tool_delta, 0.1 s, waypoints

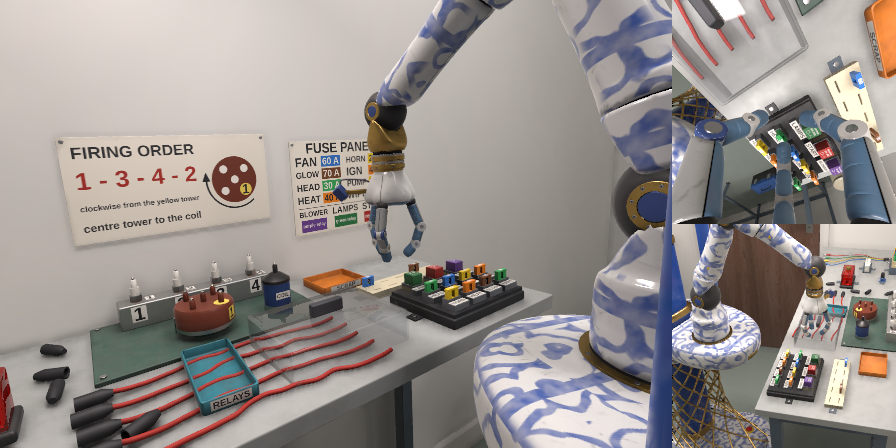R 95 176 693, 1 100 1, 46 -1 89, 40, tips 0 -28 147, 24 14 147, -25 14 146. Base. Camera 304, -1 17 99, 100 6 0

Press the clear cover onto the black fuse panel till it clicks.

R518466500501500467501i500500500m500500500 B501500500
